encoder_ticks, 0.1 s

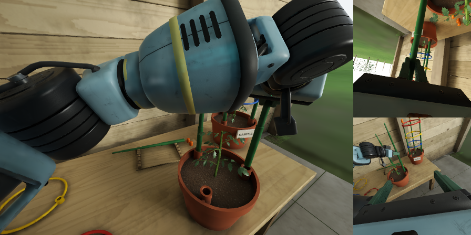R joints 80 91 53 123 -60 109 35, 235 -396 1202, 88 21 -43, 24 -97 2, 110. L joints 147 -8 -78 75 61 -75 61, 587 -193 1074, 73 -37 -57, 45 89 0, 14. Torso joints 253. Base. Head 6 26. Camera 251 9 1183, 89 9 -44, 10 -100 0
2957,3078,2655,3452,1364,3287,2451,110,3725,1960,1161,2902,2740,1194,2741,14,253,0,0,2048,2113,2348

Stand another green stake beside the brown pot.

2957,3079,2655,3451,1364,3287,2451,110,3712,1966,1147,2923,2727,1201,2761,0,253,0,0,2048,2112,2348
